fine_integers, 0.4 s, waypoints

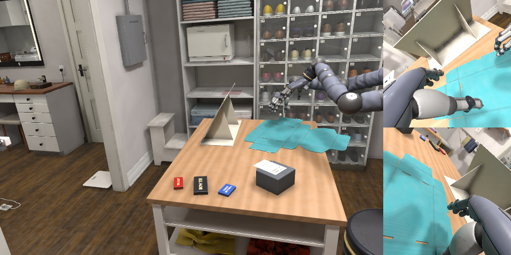R 688 -203 934, 18 19 -97, 56 78 26, 96, tips 15 -12 123, 21 106 124, 4 106 125, -13 107 122, -28 104 102. L 611 8 1063, 0 0 -100, -100 0 0, 83, tips 63 -23 120, 23 -121 117, 4 -122 123, -13 -115 119, -29 -105 102. Base. Camera 648 1600 1523, 31 -88 -36, -95 -31 -7
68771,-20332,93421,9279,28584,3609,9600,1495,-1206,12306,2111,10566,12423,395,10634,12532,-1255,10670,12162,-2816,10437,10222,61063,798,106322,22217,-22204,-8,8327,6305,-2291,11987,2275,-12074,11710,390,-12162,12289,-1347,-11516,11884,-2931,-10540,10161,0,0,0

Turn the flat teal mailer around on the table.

68768,-20341,93413,9283,28584,3608,9600,1492,-1201,12307,2112,10562,12425,393,10631,12533,-1256,10666,12164,-2816,10434,10224,61060,785,106327,22216,-22206,-3,3166,5849,-10208,7566,2669,-14317,9786,385,-15355,10245,-1788,-14483,9781,-3966,-12301,8502,9,0,2
